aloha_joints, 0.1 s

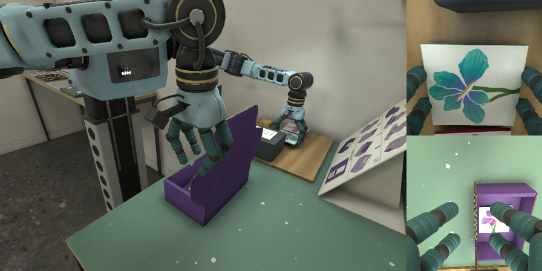R joints 96 38 -86 80 98 -95 -136, 541 -178 214, -2 10 -99, -100 1 3, 30, tips 19 -23 131, 19 23 131, -19 23 131, -19 -23 131. L joints 60 52 -61 69 72 -88 10, 546 392 43, 0 0 -100, -100 6 0, 89, tips 19 53 131, 19 -53 131, -19 -53 132, -19 53 131. Torso joints 698. Base. Camera 733 -418 416, -55 70 -45, 78 62 3
[1.052, 0.902, -1.065, 1.210, 1.250, -1.533, 0.172, 0.80, 0.019, 0.053, 0.131, 0.019, -0.053, 0.131, -0.019, -0.053, 0.132, -0.019, 0.053, 0.131, 1.671, 0.669, -1.507, 1.403, 1.719, -1.654, -2.377, 0.27, 0.019, -0.023, 0.131, 0.019, 0.023, 0.131, -0.019, 0.023, 0.131, -0.019, -0.023, 0.131, 0.698, 0.000, 0.000, 0.000]

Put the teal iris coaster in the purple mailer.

[1.092, 0.917, -1.048, 1.240, 1.261, -1.597, 0.191, 0.67, 0.019, 0.041, 0.132, 0.019, -0.033, 0.132, -0.019, -0.034, 0.133, -0.019, 0.032, 0.133, 1.671, 0.670, -1.506, 1.405, 1.719, -1.653, -2.377, 0.27, 0.019, -0.024, 0.131, 0.019, 0.023, 0.131, -0.019, 0.023, 0.131, -0.019, -0.023, 0.131, 0.698, 0.000, 0.000, 0.000]
